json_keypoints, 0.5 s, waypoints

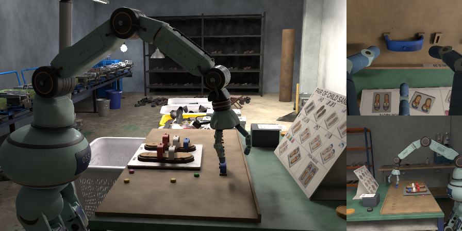R 638 -136 937, 18 0 -98, 49 87 9, 89, tips 0 -52 147, 45 26 147, -45 26 146. Base. Camera 593 -1249 1299, -12 97 -21, 99 12 -1
{"arm": {"points": [616.3, -136.2, 1054.6, 611.8, -183.3, 931.7, 664.5, -88.9, 941.4], "thumb": [0.0, -52.2, 146.7], "index": [45.3, 26.3, 146.6], "middle": [-45.3, 26.1, 146.5]}, "base": [0.0, 0.0, 0.000]}

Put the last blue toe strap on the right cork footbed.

{"arm": {"points": [616.4, -135.7, 1018.8, 612.1, -183.1, 895.9, 664.2, -87.8, 905.7], "thumb": [0.0, -53.0, 146.7], "index": [45.6, 26.5, 146.6], "middle": [-45.6, 26.2, 146.5]}, "base": [0.0, -0.1, 0.000]}
